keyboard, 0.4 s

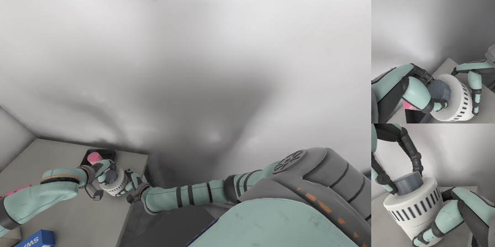R -264 633 218, -91 42 -7, -8 0 100, 81, tips 12 -8 104, 18 86 105, 4 85 107. L -276 550 216, -1 100 0, -14 0 -99, 38, tips 14 -13 104, 16 -64 105, 3 -63 105. Base. Camera 1461, 2 75 67, 100 -3 0

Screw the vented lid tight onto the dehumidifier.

R> x14 L> a2 s1 e41 x14
